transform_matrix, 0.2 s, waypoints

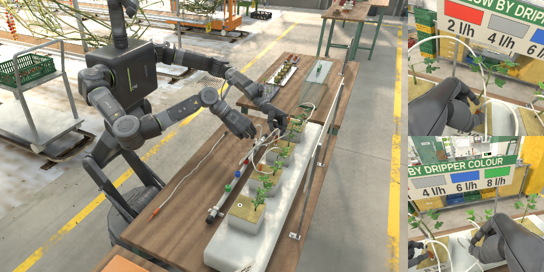R 648 -60 275, 32 56 -77, 87 -50 0, 0, tips 15 38 125, 17 55 126, 7 44 68, -10 41 61, -21 40 55. L 708 101 193, 30 -70 -64, -91 -42 4, 7, tips 15 -31 125, 16 -62 125, 6 -44 74, -10 -40 66, -21 -39 60. Base. Camera 954 -1012 917, -40 73 -56, 88 47 -1
right matrix: 0.386 0.866 0.319 0.648 0.663 -0.501 0.556 -0.060 0.641 -0.003 -0.767 0.275; gripper: 0.000; thumb: 0.015 0.038 0.125; index: 0.017 0.055 0.126; middle: 0.007 0.044 0.068; ring: -0.010 0.041 0.061; little: -0.021 0.040 0.055
left matrix: 0.299 -0.907 0.296 0.708 -0.573 -0.418 -0.705 0.101 0.763 0.042 -0.645 0.193; gripper: 0.007; thumb: 0.015 -0.031 0.125; index: 0.016 -0.062 0.125; middle: 0.006 -0.044 0.074; ring: -0.010 -0.040 0.066; little: -0.021 -0.039 0.060
base: 0.000 0.000 0.000

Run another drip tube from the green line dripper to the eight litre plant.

right matrix: 0.385 0.866 0.319 0.648 0.665 -0.500 0.555 -0.060 0.640 -0.002 -0.768 0.275; thumb: 0.016 0.047 0.122; index: 0.018 0.045 0.123; middle: 0.006 0.044 0.068
left matrix: 0.300 -0.907 0.295 0.709 -0.573 -0.418 -0.705 0.098 0.763 0.043 -0.645 0.193; thumb: 0.015 -0.032 0.125; index: 0.016 -0.063 0.125
